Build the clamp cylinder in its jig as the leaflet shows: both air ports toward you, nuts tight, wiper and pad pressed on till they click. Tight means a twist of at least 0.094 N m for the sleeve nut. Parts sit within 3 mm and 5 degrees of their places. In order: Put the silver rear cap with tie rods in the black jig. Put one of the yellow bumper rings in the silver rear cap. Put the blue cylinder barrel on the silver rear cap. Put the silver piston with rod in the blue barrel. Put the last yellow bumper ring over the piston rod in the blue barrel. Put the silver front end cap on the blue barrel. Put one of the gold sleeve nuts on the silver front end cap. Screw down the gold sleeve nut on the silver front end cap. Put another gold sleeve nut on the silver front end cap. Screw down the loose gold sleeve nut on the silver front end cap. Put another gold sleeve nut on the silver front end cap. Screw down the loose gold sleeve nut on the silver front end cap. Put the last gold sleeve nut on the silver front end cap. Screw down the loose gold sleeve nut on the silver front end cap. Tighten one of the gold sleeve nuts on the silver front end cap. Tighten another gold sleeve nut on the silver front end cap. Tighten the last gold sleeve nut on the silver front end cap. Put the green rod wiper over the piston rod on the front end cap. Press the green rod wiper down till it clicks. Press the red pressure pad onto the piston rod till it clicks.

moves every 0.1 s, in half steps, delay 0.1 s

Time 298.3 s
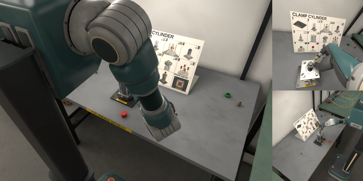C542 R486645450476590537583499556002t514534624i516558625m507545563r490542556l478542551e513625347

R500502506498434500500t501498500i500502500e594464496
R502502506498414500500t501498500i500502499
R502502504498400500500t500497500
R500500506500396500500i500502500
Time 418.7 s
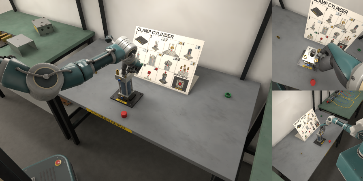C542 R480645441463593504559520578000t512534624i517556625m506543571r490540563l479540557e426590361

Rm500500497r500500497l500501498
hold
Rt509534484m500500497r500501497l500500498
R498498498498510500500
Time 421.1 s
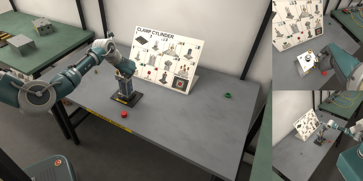C542 R480645440480593532598520504001t514534624i517556625m506546563r490543556l478542551e420598352

hold
Rt511534483i506470483
R496498504
hold
R494498504
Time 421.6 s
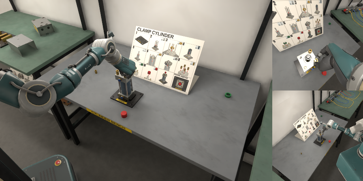C542 R480645440480593532598520504001t515534624i516556625m506546563r490543556l478542551e420598352

hold
hold
R494498502500524502500
R492498500500546502500
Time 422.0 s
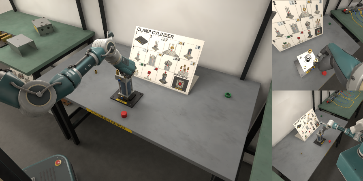C542 R480645440480593532598520503002t516534624i516556625m506546563r490543556l478542551e419599353

R490498502500556500500
R492498502500550500500e492508526
R492496502500532500500
hold
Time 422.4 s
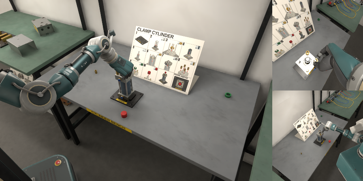C542 R479645439491593537594520473002t516534624i516556625m506546563r490543556l478542551e417601356

hold
hold
R494498504500522502500
R492498502500542502500
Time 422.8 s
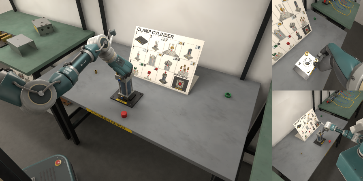C542 R479645439493593537592520467002t516534624i516556625m506546563r490543556l478542551e417601358

R492498504500552500500
R492498504500548500500
R492498502500532500500
hold
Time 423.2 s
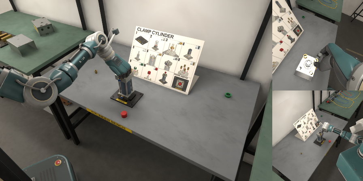C542 R479645439504593538578521442001t514534624i516556625m506546563r490543556l478542551e415603364

hold
hold
R496498502500506502500
R496498502500510500500
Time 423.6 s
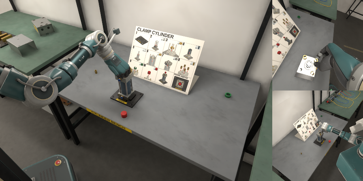C542 R479645439506593537574521436001t514535624i516556625m506546563r490543556l478542551e414603366

R496498502500510500500
hold
hold
hold
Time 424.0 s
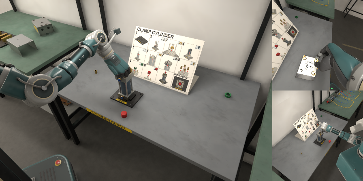C542 R479645440508593537572521433001t513535624i516556625m506546563r490543556l478542551e414603367

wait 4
Rt513534483
hold
hold
R494498502500518500500
R492498502502532500500
R494498502500528500500
R496498502
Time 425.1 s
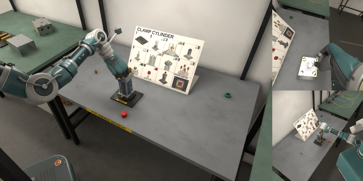C542 R478646439513592536561521424001t513535624i517556625m506546563r490543556l478542551e413603370

R496496502500504502500
hold
R496498502
hold
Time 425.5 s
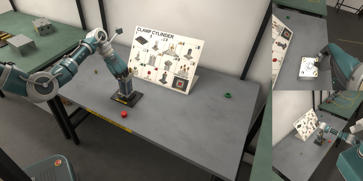C542 R478646439513593536560521423001t513535624i517556625m506546563r490543556l478542551e413603371

Rt514534483i506470484
hold
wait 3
R494498502500518500500e504494516
R494498502500534500500
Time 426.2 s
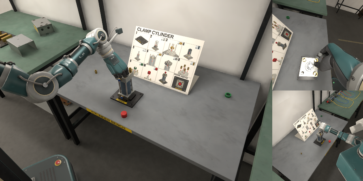C542 R478646439513593535560521423001t513535624i517556625m506546563r490543556l478542551e413603372

R494498502500530500500
Rt515535482
hold
R496498502
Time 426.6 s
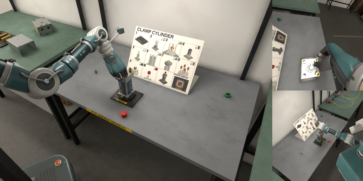C542 R478646440519593533547521414001t513535624i517556625m506546563r490543556l478542551e413602375

hold
hold
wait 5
R496498502502512500500
R494498502502520500500
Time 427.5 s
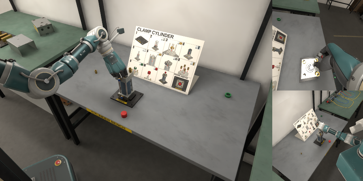C542 R478646440519593533547521414001t514535624i517556625m506546563r490543556l478542551e413602376

R496498502500516500500
R496498502t516535482
hold
hold
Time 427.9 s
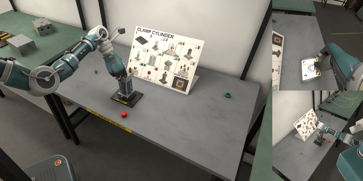C542 R478646440522592531539521410001t513535624i517556625m506546563r490543556l478542551e412602378

hold
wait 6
R498498500500488502500t509519493i502484493
R498498500500472502500t500499500i500499500
R500498500502448500500i500501500
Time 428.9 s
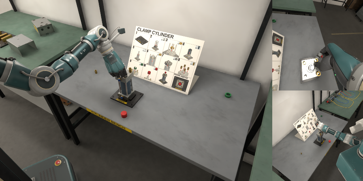C542 R478646440521593532542521412001t513535624i516557625m506546563r490543556l478542551e412602377

R502500498502428500500t500498500e515500428
R504500498500408500500t500498500i500500499
R506498500500398500500t500497500i500501499
R506498502500394500500t501496500i500504499m500498503r500500503l500499503
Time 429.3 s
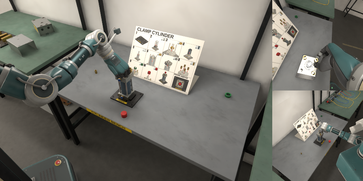C542 R479645440504592538577521440005t513532624i516560626m506546563r490543556l478542551e415602364

R506498504500394500500t501498500i499504500m500499503r500499504
R506498504500400500500t501499500i499504500m500500506r500498507l501498506e531464460
R504496504502412500500t501500500i499501500m500500504
R504496502502444500500i500499500m500498505r500501503l500500503
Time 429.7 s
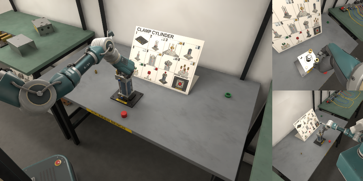C542 R479645440478593530598521506010t514529624i515565625m506544566r490541560l478540555e420598353

Rm500499504r500500502l500500502
Rm500499504r500500502
Rr500499502
Rm500501502l500500501
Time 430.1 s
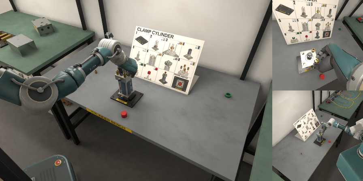C542 R479645440471593525593521530009t515529624i515564625m507543572r490541565l478539559e422595352

R498498500
hold
R498498500
Rl501500500
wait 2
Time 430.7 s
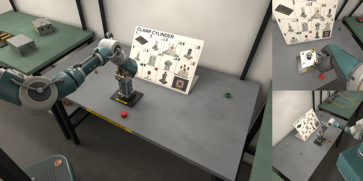C542 R480645440472593525593521530009t515529624i515564625m507543574r490540566l479539559e422595352

Rt500504500i500495500
hold
Rt500504500i500495500
Rt500499500i500495500
Ri500495500
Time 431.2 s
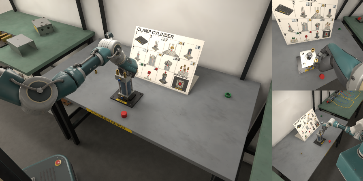C542 R480645440472593525593521530004t515532624i516559626m507544574r490540566l479539559e422595352

Rt501506499i501494498
Rt502520494i503482492m500500498r500500498l500500498
Rt504532487i506472485m500500497r500500497
Rt504534484i506469482m500500497r500500497l501500497
